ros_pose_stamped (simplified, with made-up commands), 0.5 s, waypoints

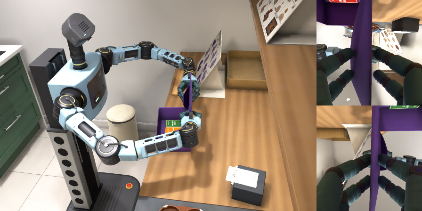R 581 -73 1032, -3 96 -29, -100 -4 -1, 2, tips 19 -1 129, 19 18 129, -19 19 128, -19 -1 129. L 553 80 1031, 12 -95 -29, 99 13 -2, 27, tips 18 14 129, 19 -29 130, -19 -32 130, -19 14 130. Base. Camera 673 -1122 1838, -19 80 -58, 98 19 -6
right_pose: {position: {x: 0.5806, y: -0.0732, z: 1.0321}, orientation: {x: -0.582, y: 0.555, z: 0.424, w: 0.417}}
right_gripper: {position: 0.0019}
right_thumb: {thumb_x: 0.0187, thumb_y: -0.0005, thumb_z: 0.1289}
right_index: {index_x: 0.0186, index_y: 0.0176, index_z: 0.1291}
right_middle: {middle_x: -0.0186, middle_y: 0.0188, middle_z: 0.1279}
right_ring: {ring_x: -0.0186, ring_y: -0.0008, ring_z: 0.1291}
left_pose: {position: {x: 0.5532, y: 0.0797, z: 1.0308}, orientation: {x: 0.527, y: 0.607, z: -0.397, w: 0.443}}
left_gripper: {position: 0.0270}
left_thumb: {thumb_x: 0.0184, thumb_y: 0.0139, thumb_z: 0.1294}
left_index: {index_x: 0.0186, index_y: -0.0293, index_z: 0.1300}
left_middle: {middle_x: -0.0186, middle_y: -0.0319, middle_z: 0.1300}
left_ring: {ring_x: -0.0186, ring_y: 0.0141, ring_z: 0.1299}
base: {forward: 0.0000, left: 0.0000, turn_left: 0.000}

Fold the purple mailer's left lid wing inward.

right_pose: {position: {x: 0.5781, y: -0.0732, z: 1.0285}, orientation: {x: -0.588, y: 0.547, z: 0.416, w: 0.427}}
right_gripper: {position: 0.0000}
right_thumb: {thumb_x: 0.0182, thumb_y: 0.0146, thumb_z: 0.1198}
right_index: {index_x: 0.0186, index_y: -0.0105, index_z: 0.1142}
right_middle: {middle_x: -0.0186, middle_y: -0.0078, middle_z: 0.1134}
right_ring: {ring_x: -0.0186, ring_y: 0.0167, ring_z: 0.1190}
left_pose: {position: {x: 0.5369, y: 0.1252, z: 1.0279}, orientation: {x: 0.527, y: 0.607, z: -0.398, w: 0.442}}
left_gripper: {position: 0.0603}
left_thumb: {thumb_x: 0.0184, thumb_y: 0.0381, thumb_z: 0.1312}
left_index: {index_x: 0.0186, index_y: -0.0381, index_z: 0.1306}
left_middle: {middle_x: -0.0186, middle_y: -0.0537, middle_z: 0.1301}
left_ring: {ring_x: -0.0186, ring_y: 0.0380, ring_z: 0.1311}
base: {forward: 0.0001, left: -0.0001, turn_left: 0.000}
